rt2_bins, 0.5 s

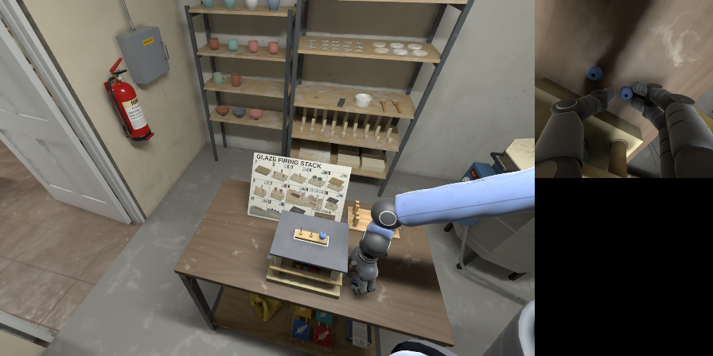R 429 -436 22, 0 -1 -100, -100 -3 0, 26, tips 0 -25 177, 15 23 178, -15 23 178. Base. Camera 135 -30 905, 71 -18 -68, -25 -97 0

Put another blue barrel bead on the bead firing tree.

0 128 128 128 128 128 128 231 128 133 128 128 122 128 128 122 128 128 128 128
